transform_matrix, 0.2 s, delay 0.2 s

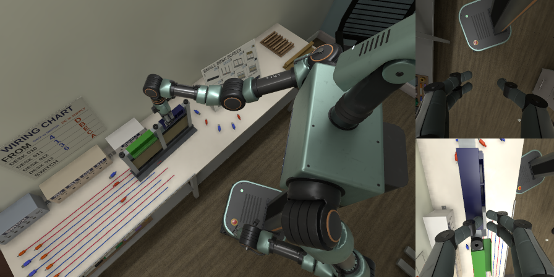R 626 -131 300, -9 4 -100, -89 44 10, 5, tips 0 -12 145, 12 10 146, -12 10 146. L 127 258 134, -6 -4 -100, -93 36 4, 44, tips 0 31 145, 12 -30 147, -12 -30 147. Base. Camera 271 360 1271, 13 -42 -90, -96 -29 0
right matrix: -0.444 -0.892 -0.088 0.626 -0.896 0.442 0.041 -0.131 0.002 0.097 -0.995 0.300; gripper: 0.005; thumb: 0.000 -0.012 0.145; index: 0.012 0.010 0.146; middle: -0.012 0.010 0.146
left matrix: -0.358 -0.932 -0.059 0.127 -0.932 0.360 -0.042 0.258 0.060 0.040 -0.997 0.134; gripper: 0.044; thumb: 0.000 0.031 0.145; index: 0.012 -0.030 0.147; middle: -0.012 -0.030 0.147
base: 0.000 0.000 0.000

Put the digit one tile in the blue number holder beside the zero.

right matrix: -0.529 -0.844 -0.091 0.616 -0.849 0.526 0.059 -0.137 -0.002 0.108 -0.994 0.331; gripper: 0.021; thumb: 0.000 -0.019 0.145; index: 0.012 0.019 0.146; middle: -0.012 0.019 0.146
left matrix: -0.358 -0.932 -0.058 0.127 -0.932 0.360 -0.041 0.257 0.059 0.040 -0.997 0.134
